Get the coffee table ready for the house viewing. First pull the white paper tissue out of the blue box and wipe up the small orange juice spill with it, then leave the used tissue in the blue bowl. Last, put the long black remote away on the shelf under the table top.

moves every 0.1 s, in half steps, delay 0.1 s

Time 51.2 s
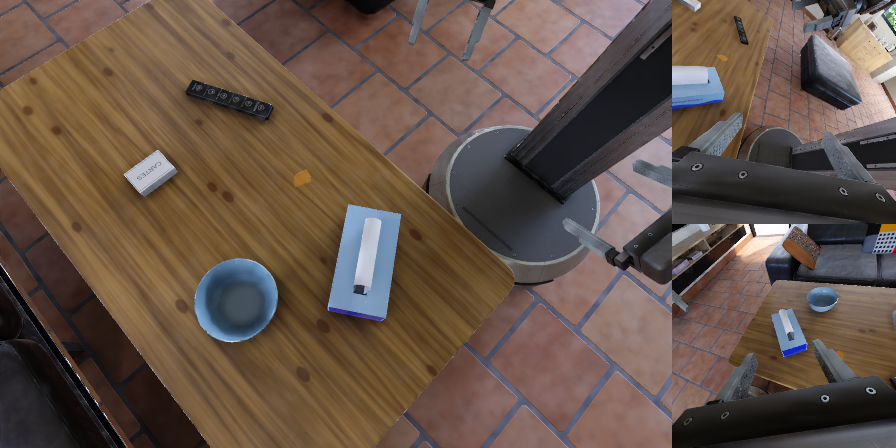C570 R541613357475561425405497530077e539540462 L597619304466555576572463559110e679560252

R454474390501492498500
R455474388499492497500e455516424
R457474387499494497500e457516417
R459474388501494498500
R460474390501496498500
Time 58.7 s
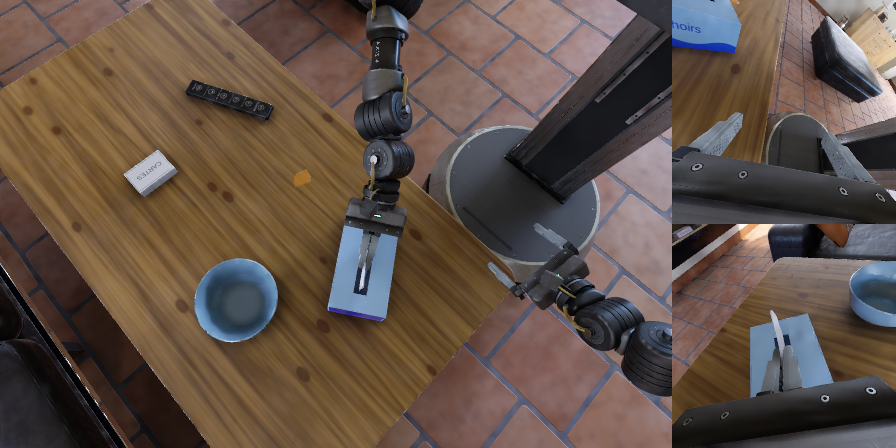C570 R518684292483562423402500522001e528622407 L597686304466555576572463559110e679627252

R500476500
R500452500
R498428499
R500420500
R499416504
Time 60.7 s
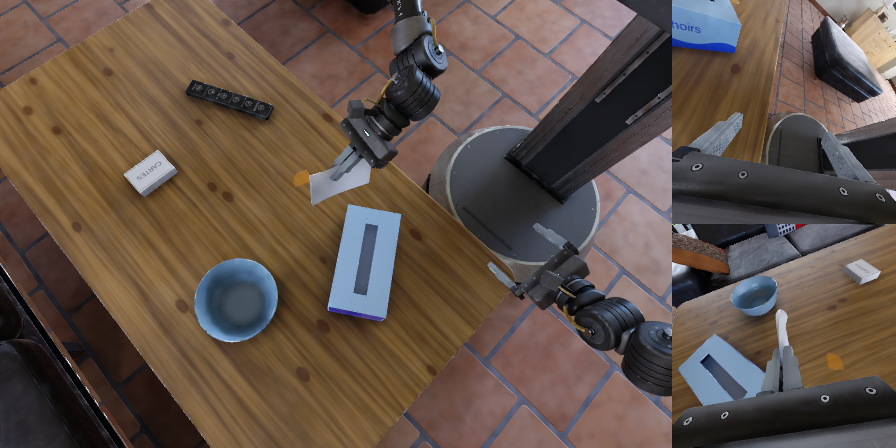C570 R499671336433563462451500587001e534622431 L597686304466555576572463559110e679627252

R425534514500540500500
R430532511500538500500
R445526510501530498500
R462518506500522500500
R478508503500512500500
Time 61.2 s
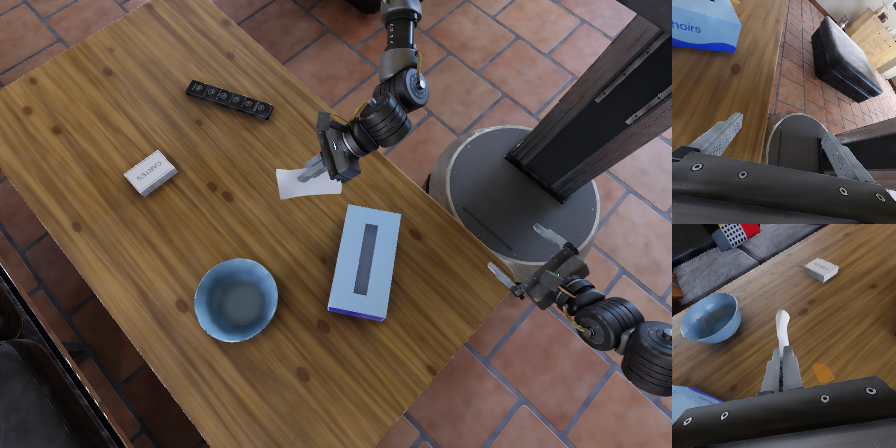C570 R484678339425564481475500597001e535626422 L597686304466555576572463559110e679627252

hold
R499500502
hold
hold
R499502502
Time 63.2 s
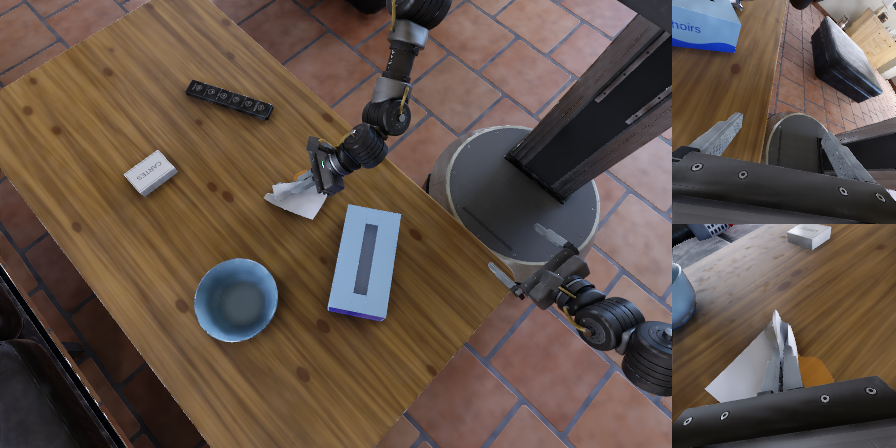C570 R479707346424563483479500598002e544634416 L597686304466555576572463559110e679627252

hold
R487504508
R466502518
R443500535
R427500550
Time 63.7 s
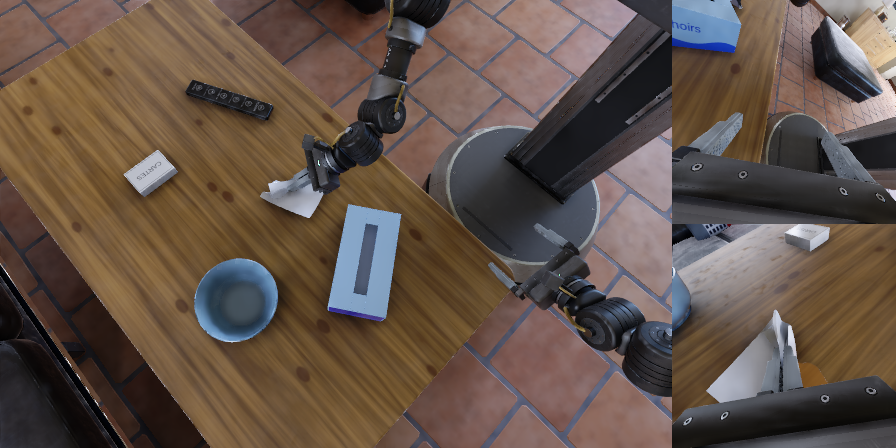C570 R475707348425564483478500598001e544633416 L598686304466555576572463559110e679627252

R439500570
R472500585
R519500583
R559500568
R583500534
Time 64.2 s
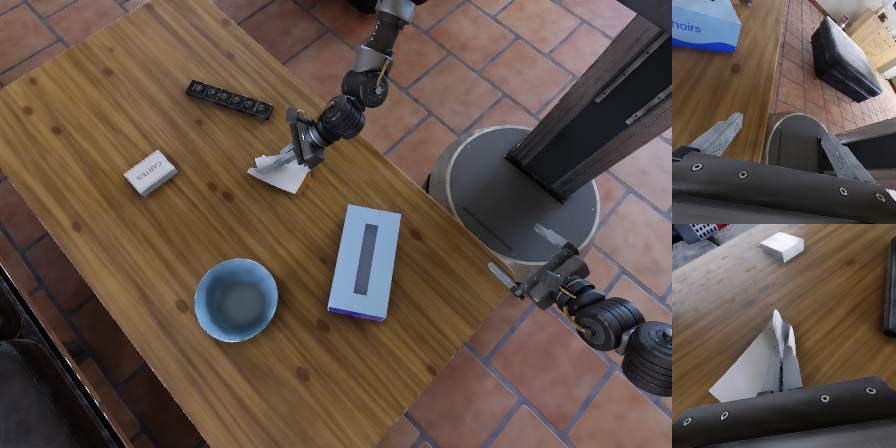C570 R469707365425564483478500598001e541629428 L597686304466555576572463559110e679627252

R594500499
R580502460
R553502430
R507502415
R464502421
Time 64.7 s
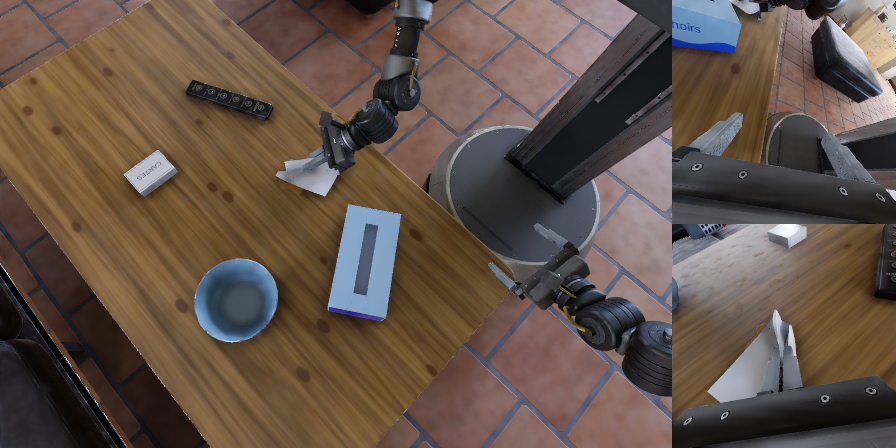C570 R486707359425564483478500598001e546632431 L597686304466555576572463559110e679627252

R430502447500500500500
R410500479
R415502519
R431500556
R472500579
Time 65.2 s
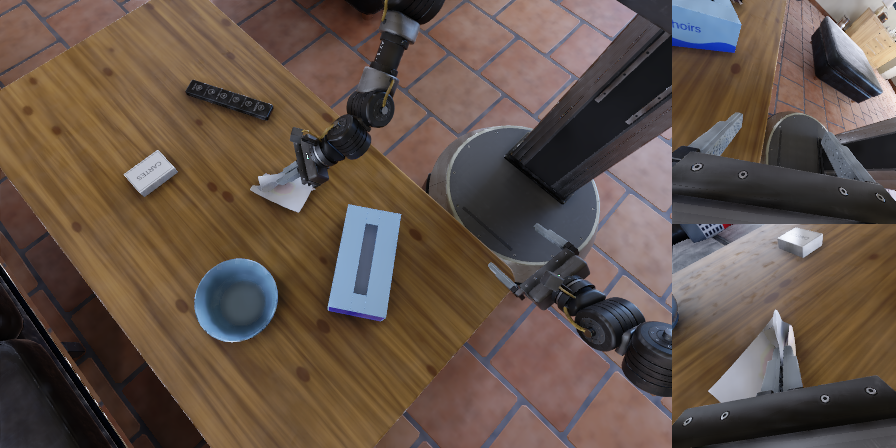C570 R468708353424563484479500598001e542632418 L597686304466555576572463559110e679627252

R514500586
R557502567
R583502540
R592502499
R585504462
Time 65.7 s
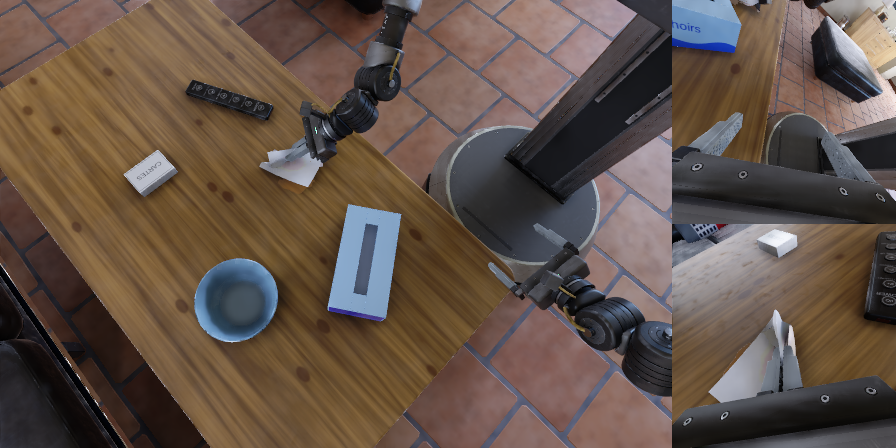C570 R479707368424563483478500598001e544629434 L597686304466555576572463559110e679627252

R554504432
R513502415
R467502420
R431502437
R413502476
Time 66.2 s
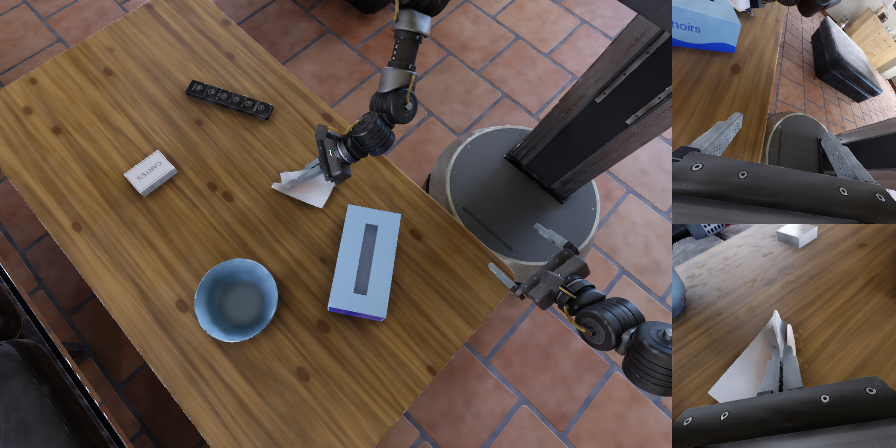C570 R481708353424563484479499598001e546634423 L597686304466555576572463559110e679627252

R411502513
R433500552
R467500580
R515500584
R553500572
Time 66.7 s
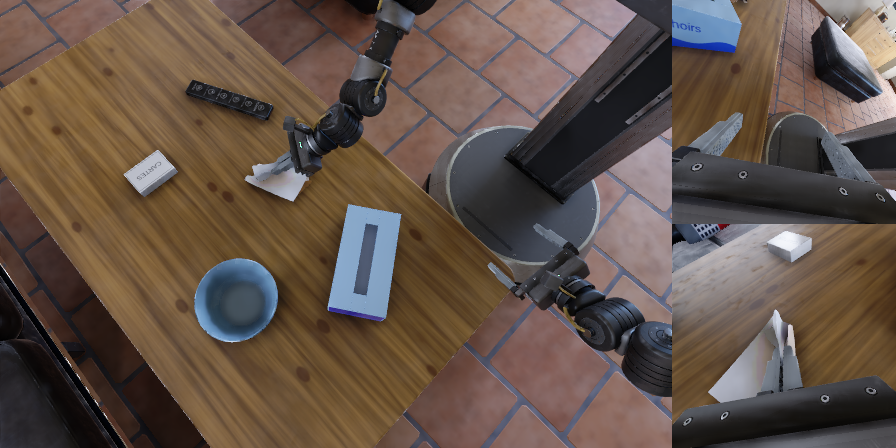C570 R466708361425564484479500598001e540630423 L597686304466555576572463559110e679627252

R582502538
R594502504
R584502466
R558502432
R513502415
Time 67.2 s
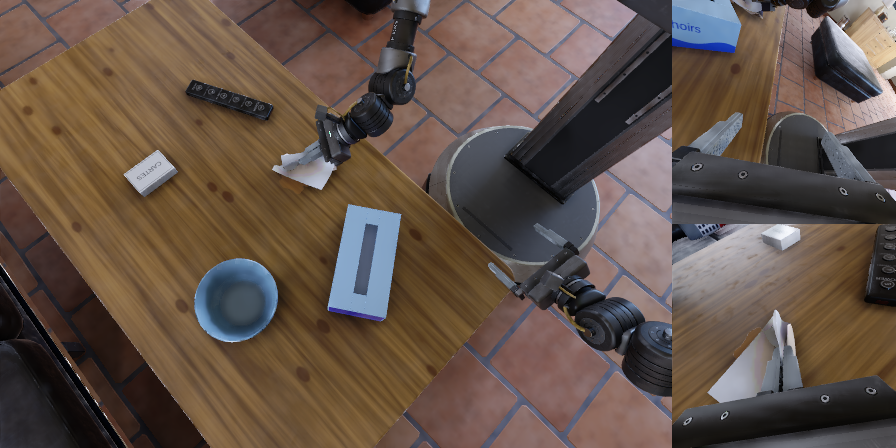C570 R484708364424563484478500598001e546631434 L597686304466555576572463559110e679627252

R470502417
R433502442
R414502474
R414502514
R426500552
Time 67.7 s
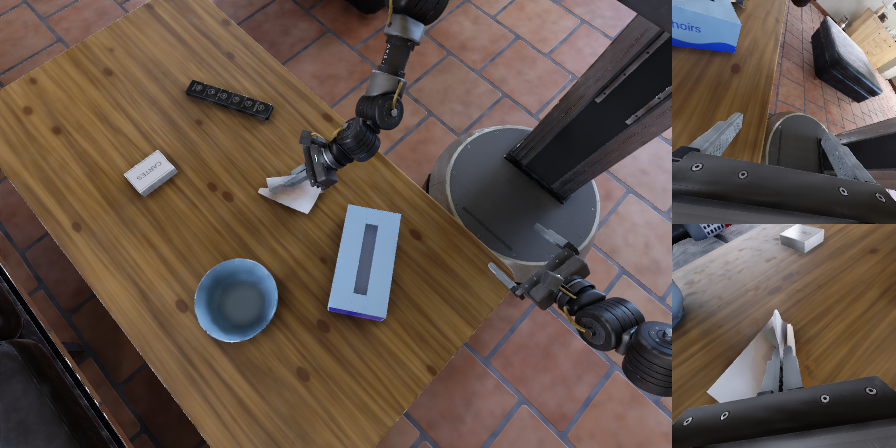C570 R471708351424563484479500598001e542632418 L597686304466555576572463559110e679627252

R464500576
R509500584
R539500569
R547502546
R536502523
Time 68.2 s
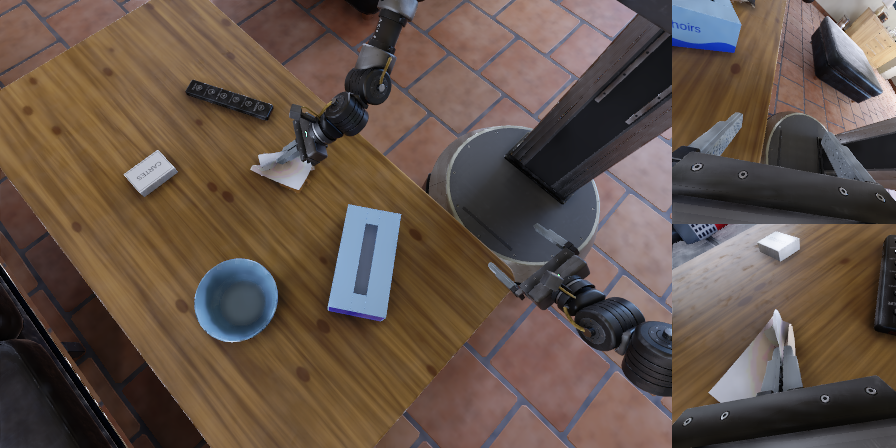C570 R470708367425564483479500598001e542629430 L597686304466555576572463559110e679627252

hold
hold
hold
hold
R508502496
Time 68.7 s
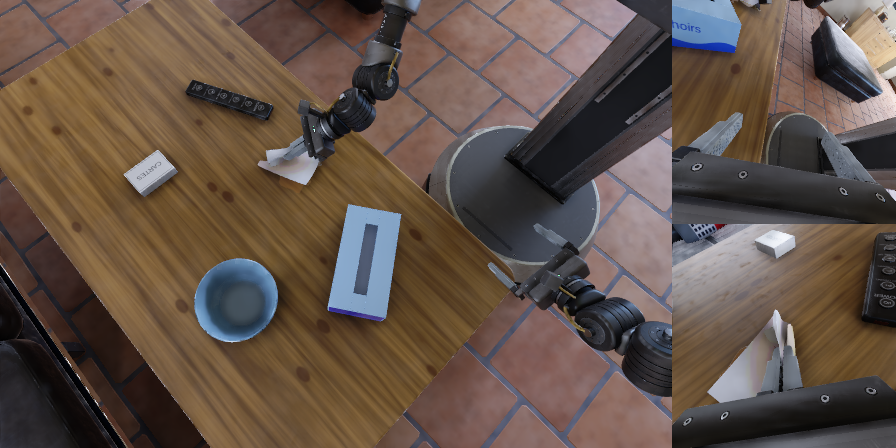C570 R473708369424563484479500598001e543629434 L597686304466555576572463559110e679627252

R527502484
R551502469
R574500452
R578502441
R558502421
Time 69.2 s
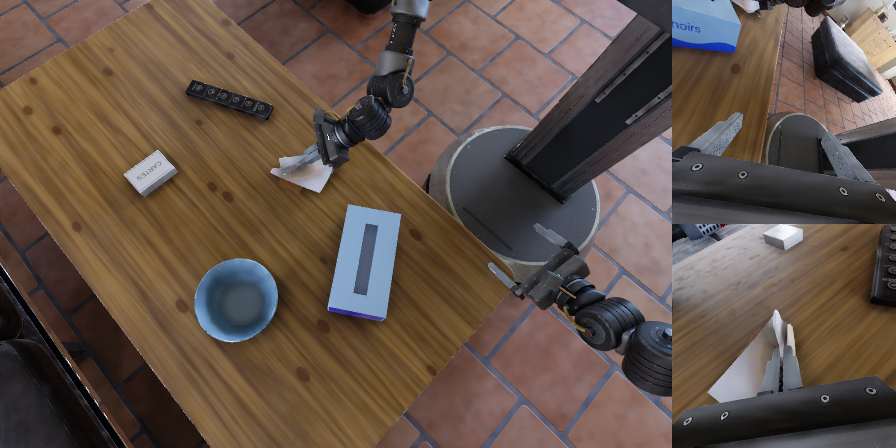C570 R484708363425564483478500598001e546631432 L597686304466555576572463559110e679627252

R522502408
R471502413
R431502437
R406500477
R407500518
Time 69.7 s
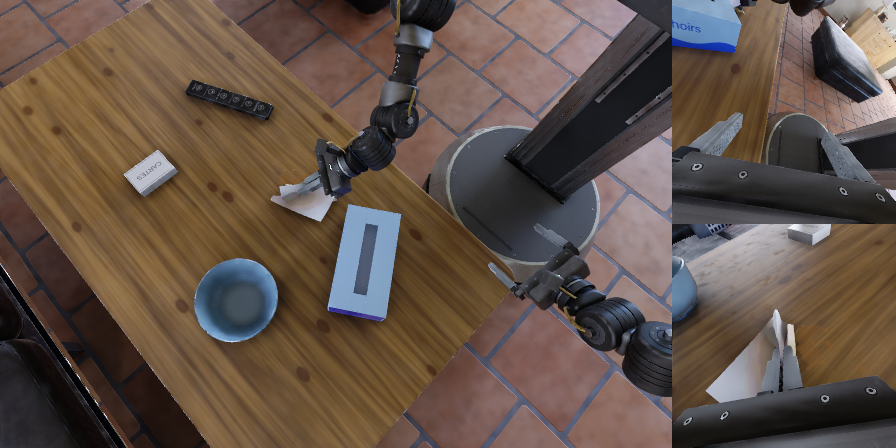C570 R481708345424563484479499598001e547635415 L597686304466555576572463559110e679627252

R434502561
R476502585
R529502585
R568500565
R593502525
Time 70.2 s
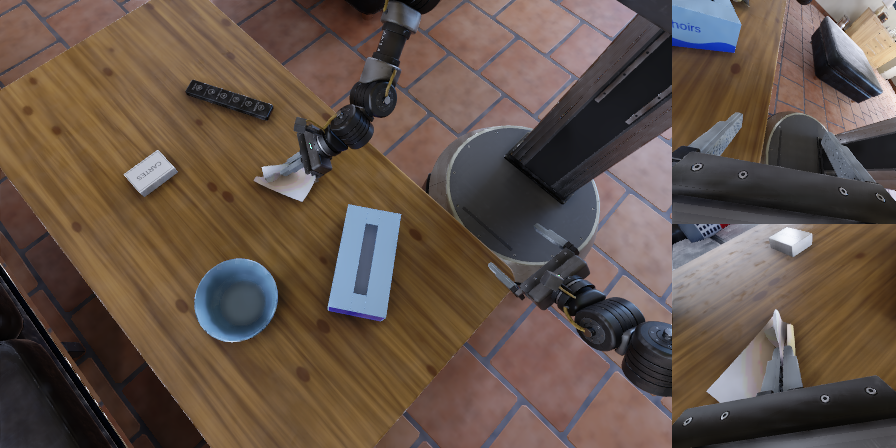C570 R474708360425564483479500598001e543631424 L597686304466555576572463559110e679627252

R596502485
R570504440
R532504416
R478502412
R437502433
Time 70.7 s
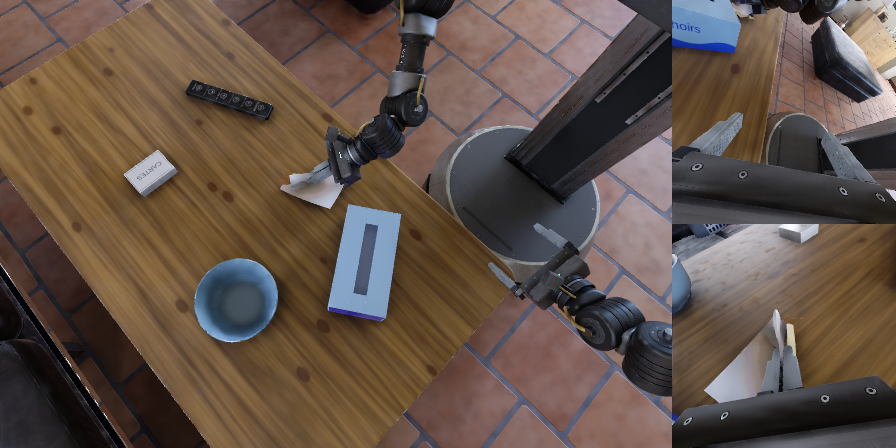C570 R487708349424563484479499598001e548635419 L597686304466555576572463559110e679627252

R409502470
R408500514
R435500558
R472500585
R523502585
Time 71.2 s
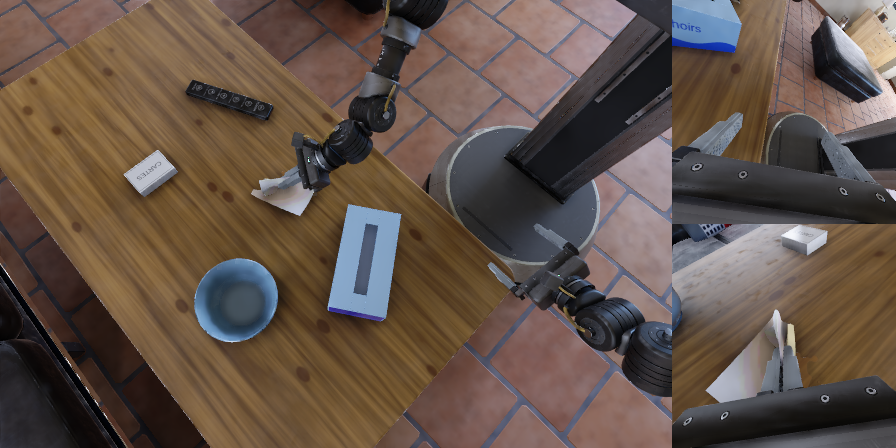C570 R470708351425564484479500598001e543633416 L597686304466555576572463559110e679627252

R566500566
R595502525
R598502488
R571502443
R534502417
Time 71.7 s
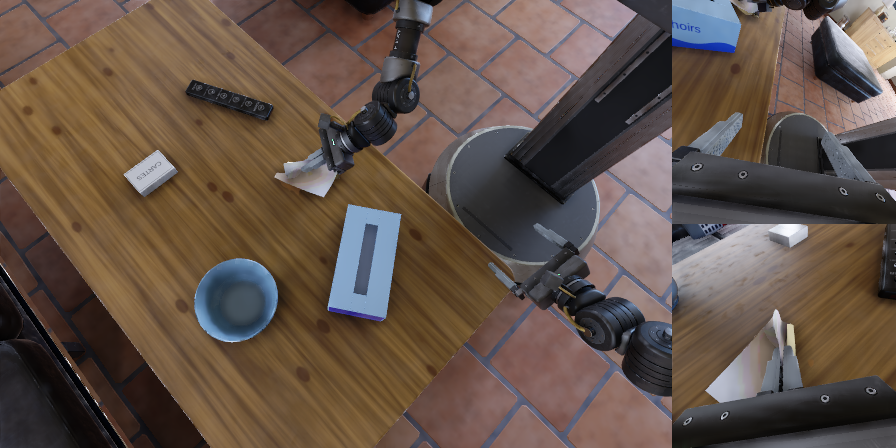C570 R487708360425563484478500598001e547632429 L597686304466555576572463559110e679627252

R481502410
R438502429
R410502468
R407502510
R429500556
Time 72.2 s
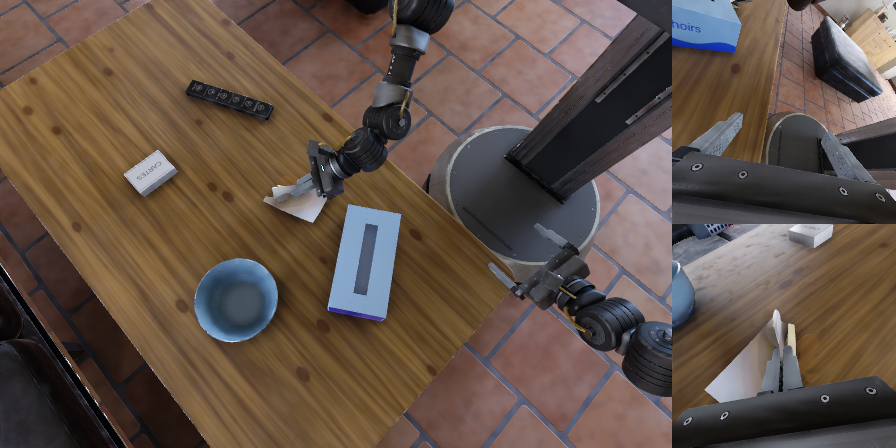C570 R474708346424563484479500598001e544634413 L597686304466555576572463559110e679627252

R456500588
R488502606
R512502608
R544502596
R564502582
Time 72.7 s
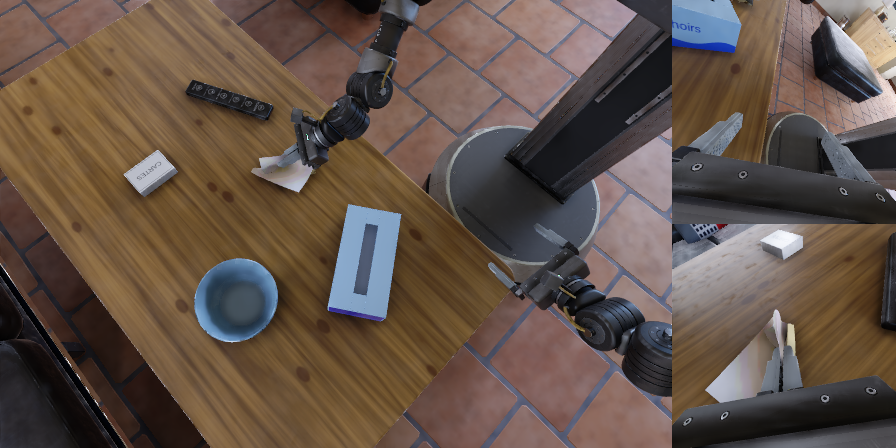C570 R471708366425563483479500598001e542630428 L597686304466555576572463559110e679627252

R565502561
R550502543
R529502521
R514502509
hold
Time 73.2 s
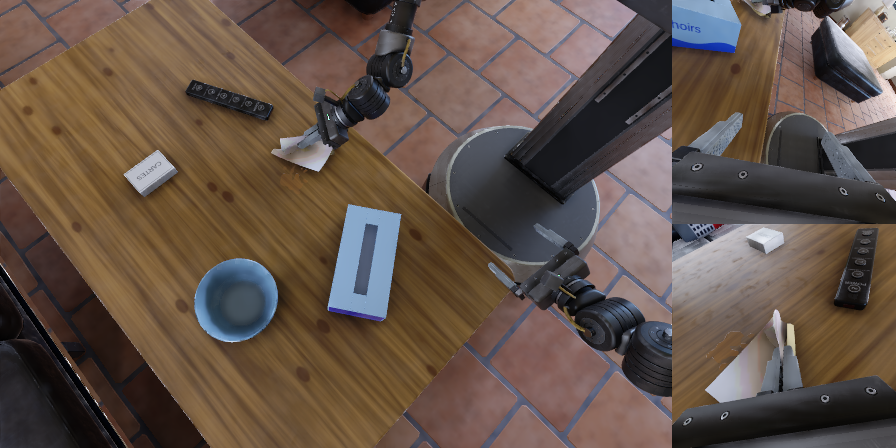C570 R482708378424563483479500598001e546627442 L597686304466555576572463559110e679627252

hold
hold
R503502484
R504502459
R509502427
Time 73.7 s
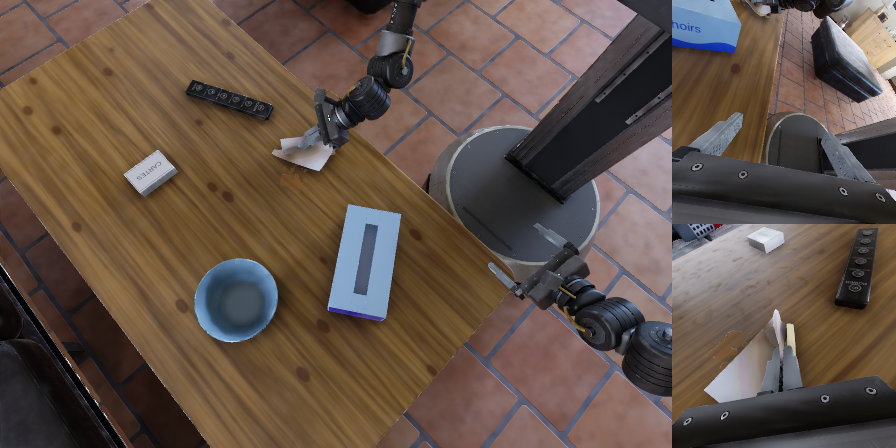C570 R482708375424563484479499598001e546628440 L597686304466555576572463559110e679627252

R515502404
R512502394
R502502393
R472502405
R438502429
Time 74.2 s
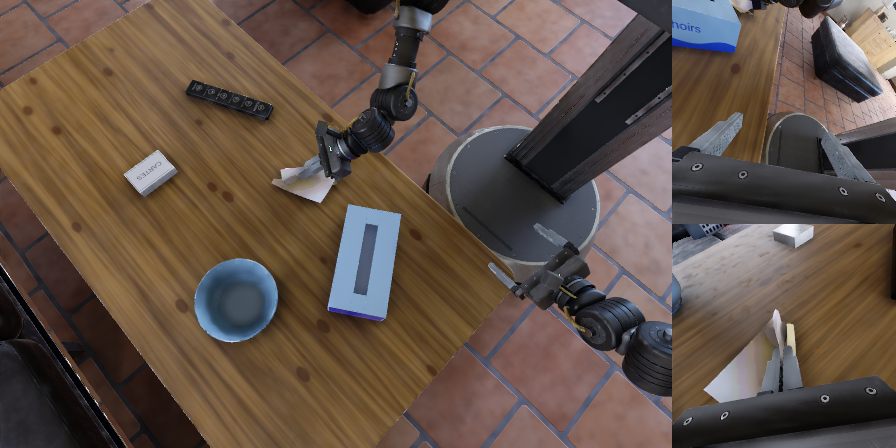C570 R483708354424563484479499598001e547634425 L597686304466555576572463559110e679627252

R412502467
R406502509
R431500552
R466500583
R516502586
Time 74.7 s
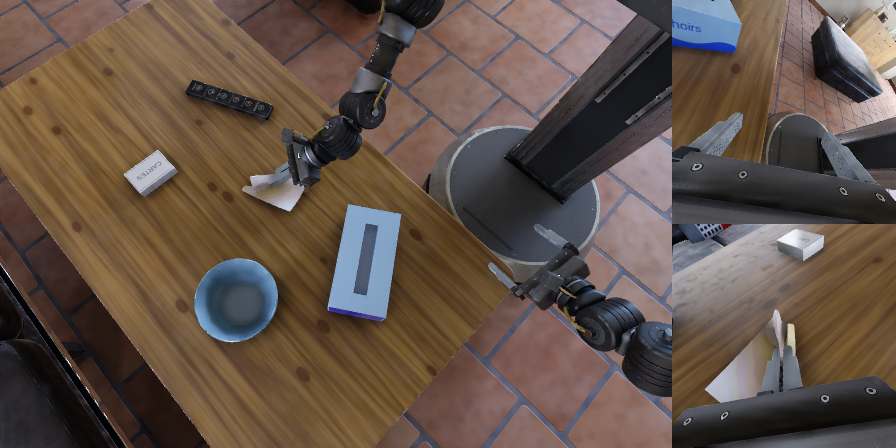C570 R464708354425564484479500598001e541632415 L597686304466555576572463559110e679627252

R559500572
R590500534
R599502495
R578502453
R543502420
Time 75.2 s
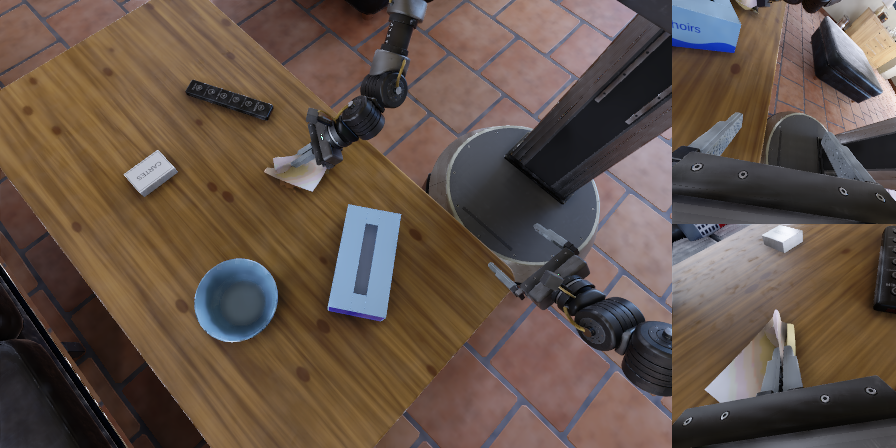C570 R480708363425564483478500598001e545631431 L597686304466555576572463559110e679627252

R494502411
R449502422
R419502460
R405502498
R421502542
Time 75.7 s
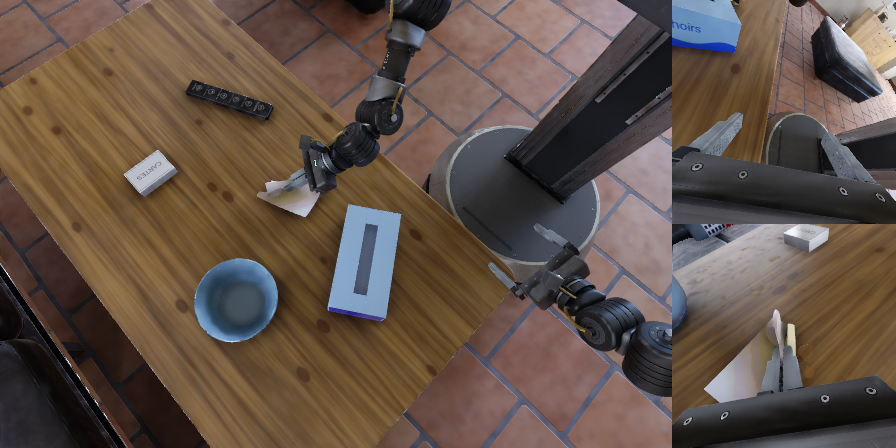C570 R470708348424563484479500598001e543633414 L597686304466555576572463559110e679627252

R454502577
R503500588
R548500579
R583502547
R599502508
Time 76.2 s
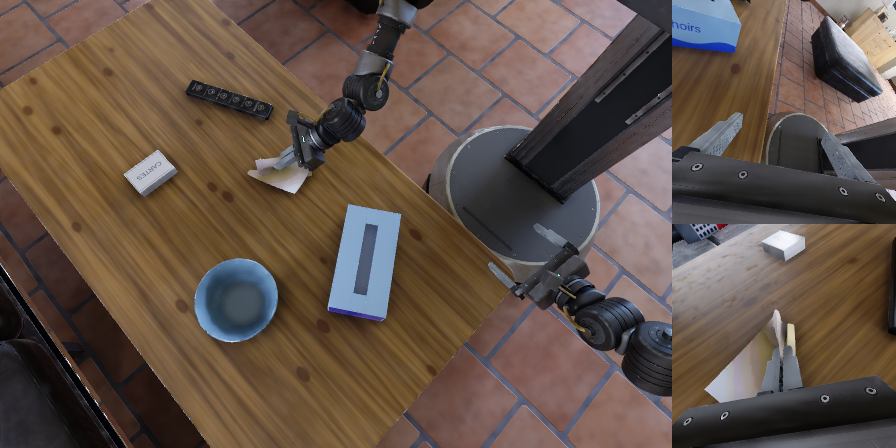C570 R470708364425564484479500598001e541630426 L597686304466555576572463559110e679627252

R587502465
R557504429
R507502413
R462502416
R426502446
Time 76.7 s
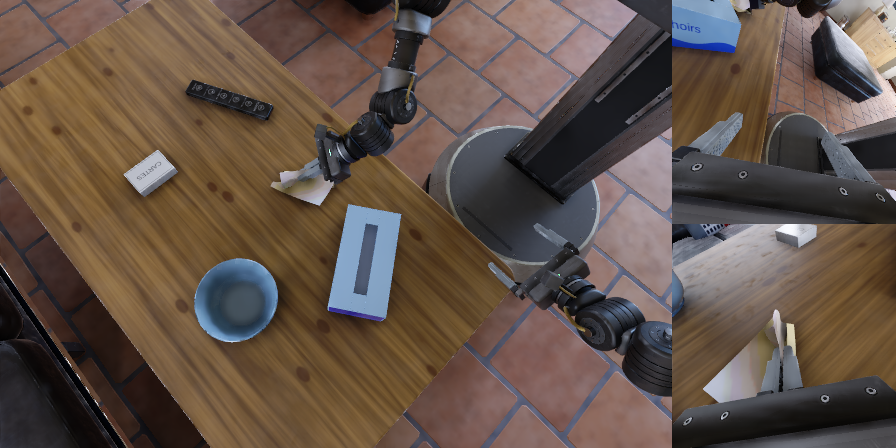C570 R481708352424563484479499598001e546634423 L597686304466555576572463559110e679627252

R406502484
R419502531
R453502568
R495500592
R529500597
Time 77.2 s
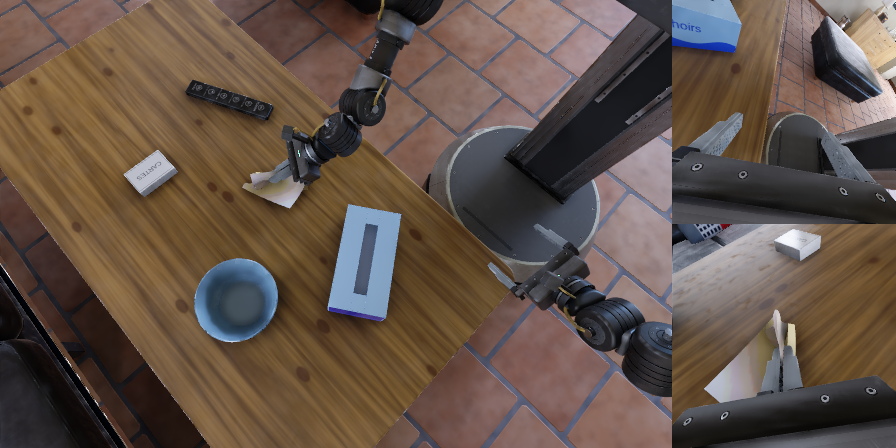C570 R465708356425563484479500598001e541631417 L597686304466555576572463559110e679627252

R556500592
R573502581
R572502566
R561502549
R540502531
